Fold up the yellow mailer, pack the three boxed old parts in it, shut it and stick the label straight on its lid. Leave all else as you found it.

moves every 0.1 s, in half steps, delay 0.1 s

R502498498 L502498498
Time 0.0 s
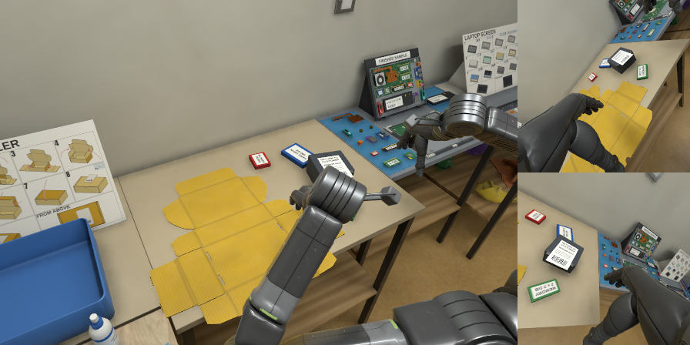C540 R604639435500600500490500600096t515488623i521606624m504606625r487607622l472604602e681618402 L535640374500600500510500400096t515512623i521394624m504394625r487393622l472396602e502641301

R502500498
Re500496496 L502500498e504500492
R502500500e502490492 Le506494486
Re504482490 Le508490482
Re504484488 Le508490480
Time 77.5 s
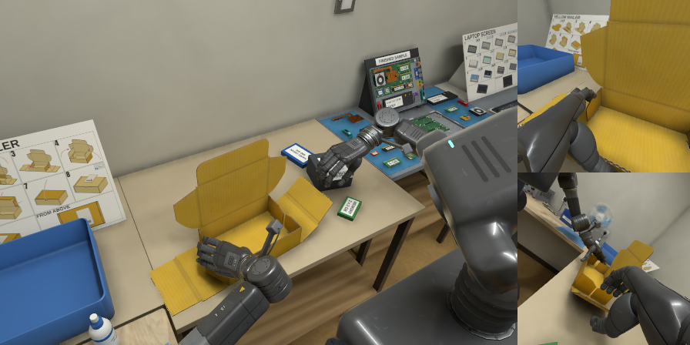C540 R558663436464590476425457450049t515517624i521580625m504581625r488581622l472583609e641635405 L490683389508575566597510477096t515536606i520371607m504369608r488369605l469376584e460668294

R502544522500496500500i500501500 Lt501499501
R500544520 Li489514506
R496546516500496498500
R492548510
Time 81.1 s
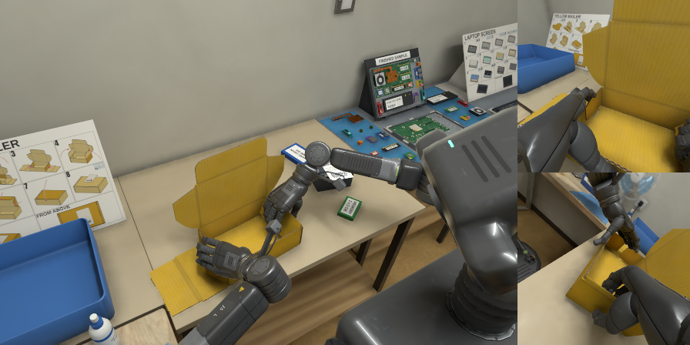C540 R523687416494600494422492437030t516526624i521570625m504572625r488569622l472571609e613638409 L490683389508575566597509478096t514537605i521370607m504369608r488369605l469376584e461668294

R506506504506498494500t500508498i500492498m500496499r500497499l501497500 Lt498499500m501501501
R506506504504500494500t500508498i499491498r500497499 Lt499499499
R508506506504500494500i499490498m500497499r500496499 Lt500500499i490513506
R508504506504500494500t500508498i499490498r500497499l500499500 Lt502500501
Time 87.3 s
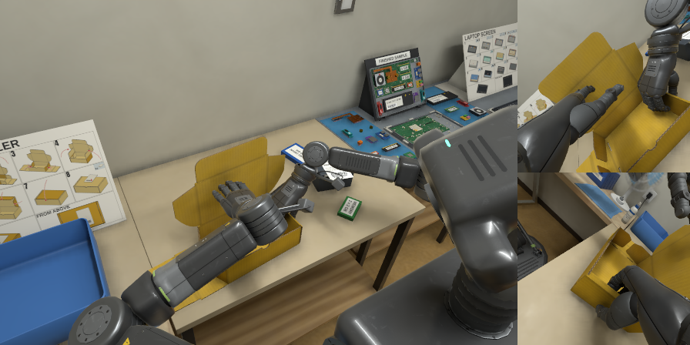C540 R524688417500600499423500436010t514536623i518561625m504561624r487560621l472560609e613636410 L496656390491597521536523409042t575410579i526358599m505348603r483356598l462378587e448638312

Ri500478490r500497499 Lt492512511i491538526m499543522r500524517l499504503
Lt486528514i491571529m500590507r504575515l505541520
Rt501525489i498480491 Lt474539508i495580516m502596470r507597479l514576503
Ri494484493 Lt467543495i499560502m503564450r507576451l516576471
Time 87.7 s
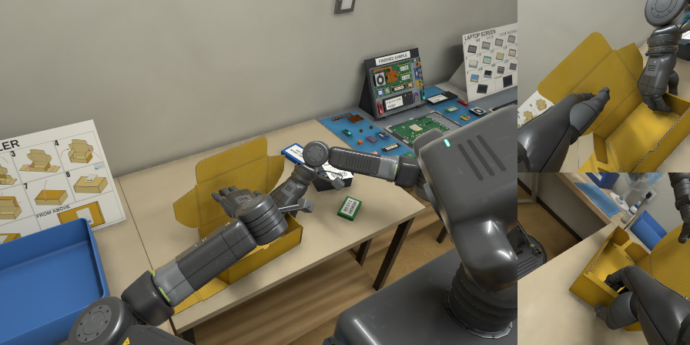C540 R524688418500600499423500437009t517536623i526560625m504560623r487560621l472560609e613636410 L496657390491597521536523409004t556411586i518392623m503392625r483384616l461386595e448638312

Lt476531493i500531496l507545455
Lt486516494l504512471
Rt502527488i498478491m500491496r501497499l500499500 Lt493506497m500501496r500500494l504500492
Rl500498500 L506500500502500500500l502500496
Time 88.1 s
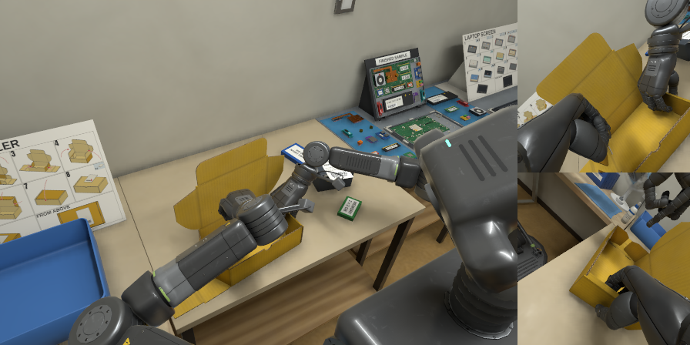C540 R524688417500600499423500437009t515536623i521560625m504560623r487560621l472560609e613636410 L496656390491597521535523409000t524453582i517451625m506456576r490460568l476462563e448638312

L534504512510500504500e518506526
Ri493484493m500492497 L566512524516500506500t499502499e538518550
L584516532520498508500l500500499e554526564
R502502498t501528488i493484493m500493497l501497499 L586520532520498508500e562530564
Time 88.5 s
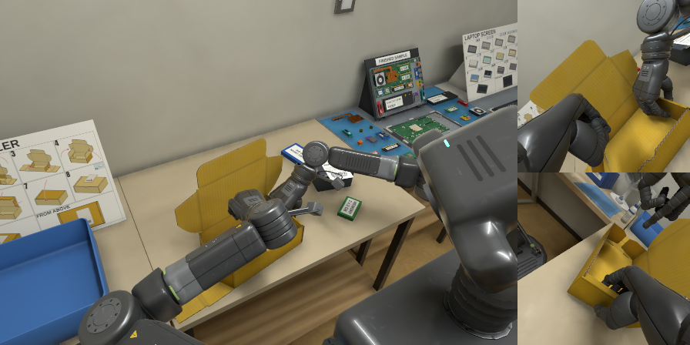C540 R524688417500600499423500437008t516536623i524558625m504559623r488560621l472559609e613636410 L504658394488595528535531412000t522455580i517452625m506457575r490460566l478462559e455642320

Rt503527488i497480491 L584522534522498508500e564528558
Ri499479490 L580528534522498508500e566530550
L576534534522498508500e566530542
Ri503477489l501499500 L568542534520498508500e562530534
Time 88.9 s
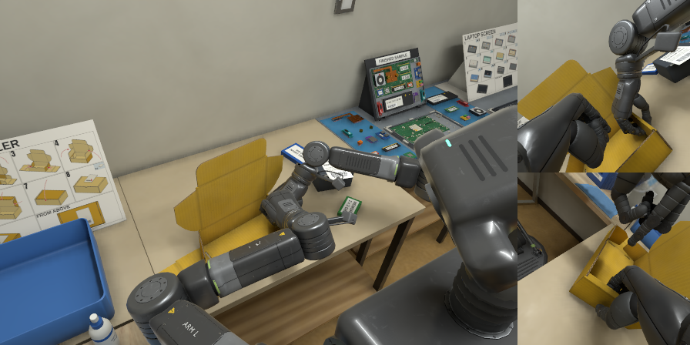C540 R524688417500600499423500436007t514537623i516558624m503559623r488559621l472558609e613636410 L519663401483590540534544417000t521456580i517452625m506457575r490460566l478462559e465646329

L548544526516500506500
L524542516510500502500
Ri498480491l499499500 L506524506
L502508500502500500500
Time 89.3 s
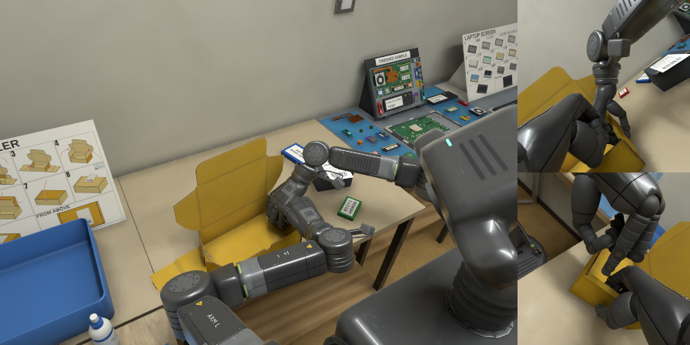C540 R524688418500600499423499437007t516537623i523558624m503558623r488559620l473557609e612636410 L529671407478584550533554423000t521456580i517452625m506457575r490460566l478462559e475652333

hold
Ri503477489r500498500l500501500
hold
hold
